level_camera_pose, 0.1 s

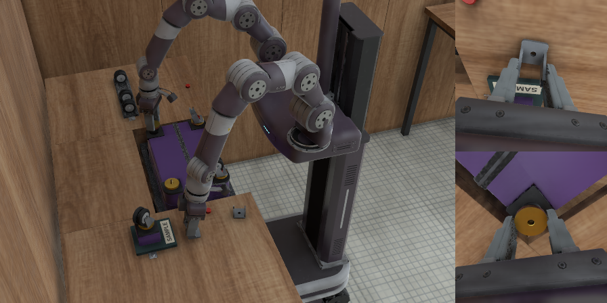R -274 1204 1535, -1 100 0, -22 0 -97, 44. L -123 1235 1083, -19 98 -4, 20 0 -98, 37. Base. Camera 1273, -1 66 75, 100 1 0
R432801634499600500478500403044 L469809521481598496520500402037 B500500500

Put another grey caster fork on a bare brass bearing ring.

R432802634499600500477500403034 L469809521481598496520500402000
